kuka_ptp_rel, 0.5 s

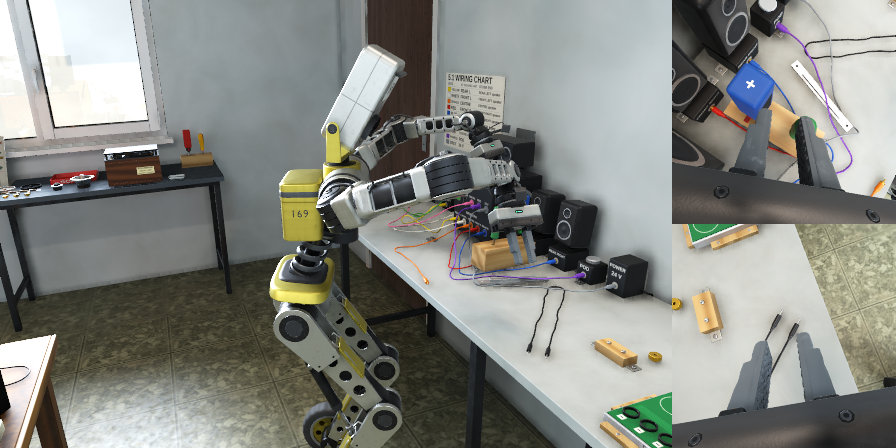R joints 118 33 -116 100 -94 101 133, 478 -249 209, 16 -55 -82, -96 -29 0, 24. L joints 117 59 -101 99 -73 64 -3, 520 219 277, 42 -39 -82, -68 -73 0, 23. Torso joints 329. Base. Camera 153 -1403 698, -9 94 -33, 100 8 -4

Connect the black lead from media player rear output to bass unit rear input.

R: PTP_REL {A1 -9.34, A2 -5.89, A3 -1.95, A4 -13.40, A5 1.87, A6 0.05, A7 11.63}
L: PTP_REL {A1 -2.89, A2 -4.55, A3 3.58, A4 -12.37, A5 8.29, A6 5.12, A7 -18.06}
